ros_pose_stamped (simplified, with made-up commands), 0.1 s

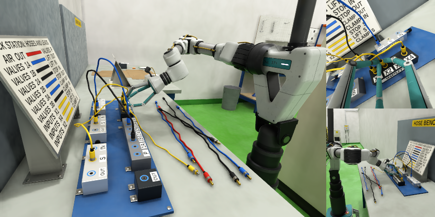R 609 -286 79, 84 -10 -53, -51 -47 -72, 7, tips 0 -8 198, 12 7 200, -6 -3 196. Base. Camera 682 523 354, -29 -89 -35, -96 29 6
pose: {position: {x: 0.6090, y: -0.2859, z: 0.0786}, orientation: {x: -0.739, y: 0.471, z: -0.434, w: 0.210}}
gripper: {position: 0.0066}
thumb: {thumb_x: 0.0000, thumb_y: -0.0085, thumb_z: 0.1978}
index: {index_x: 0.0125, index_y: 0.0072, index_z: 0.1996}
middle: {middle_x: -0.0056, middle_y: -0.0026, middle_z: 0.1964}
base: {forward: 0.0000, left: 0.0000, turn_left: 0.000}

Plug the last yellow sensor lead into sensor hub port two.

pose: {position: {x: 0.6054, y: -0.2869, z: 0.0679}, orientation: {x: -0.742, y: 0.474, z: -0.426, w: 0.207}}
gripper: {position: 0.0226}
thumb: {thumb_x: 0.0000, thumb_y: 0.0126, thumb_z: 0.1891}
index: {index_x: -0.0176, index_y: -0.0103, index_z: 0.1847}
middle: {middle_x: 0.0172, middle_y: -0.0102, middle_z: 0.1855}
base: {forward: -0.0001, left: 0.0000, turn_left: 0.000}
